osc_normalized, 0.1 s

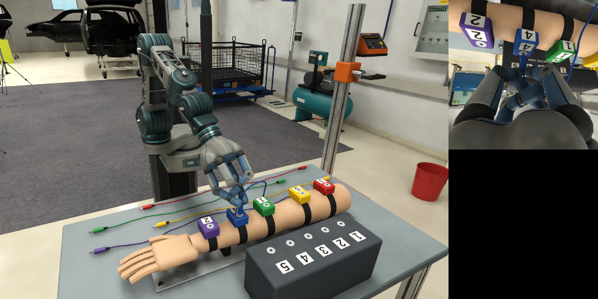R 670 -55 168, 69 17 -71, 31 81 50, 0, tips 0 -13 159, 16 0 159, 0 -13 131, 24 0 98. Base. Camera 1150 -339 552, -81 40 -42, 44 90 1

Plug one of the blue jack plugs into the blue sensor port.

[0.000, 0.000, 0.000, 0.000, 0.000, 0.000, 1.00, 0.000, 0.000, 0.000, 0.000, 0.000, 0.000, 0.000, 0.000, 0.000, 0.000, 0.000, 0.000, 0.000, 0.000, 0.000]
